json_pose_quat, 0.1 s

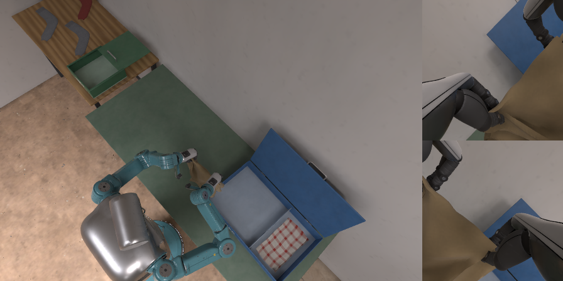R 528 -73 368, 24 3 -97, 96 13 24, 4, tips 16 34 124, 22 52 126, 4 54 124. L 525 100 367, 24 -2 -97, -97 8 -24, 2, tips 15 -31 125, 22 -48 125, 2 -48 126. Base. Camera 184 -319 1827, 30 27 -91, 74 -67 4
{"right": {"position": [0.528, -0.073, 0.368], "rotation": [0.080, 0.654, 0.746, 0.092], "gripper": 0.004, "thumb": [0.016, 0.034, 0.124], "index": [0.022, 0.052, 0.126], "middle": [0.004, 0.054, 0.124]}, "left": {"position": [0.525, 0.100, 0.367], "rotation": [0.083, -0.672, 0.731, -0.089], "gripper": 0.002, "thumb": [0.015, -0.031, 0.125], "index": [0.022, -0.048, 0.125], "middle": [0.002, -0.048, 0.126]}, "base": [0.000, 0.000, 0.000]}

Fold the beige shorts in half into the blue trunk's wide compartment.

{"right": {"position": [0.528, -0.074, 0.368], "rotation": [0.080, 0.655, 0.746, 0.092], "gripper": 0.000, "thumb": [0.019, 0.067, 0.110], "index": [0.019, 0.028, 0.114], "middle": [0.004, 0.047, 0.120]}, "left": {"position": [0.525, 0.101, 0.367], "rotation": [0.084, -0.672, 0.731, -0.089], "gripper": 0.000, "thumb": [0.019, -0.067, 0.110], "index": [0.019, -0.026, 0.114], "middle": [0.006, -0.037, 0.119]}, "base": [-0.006, -0.059, -0.008]}
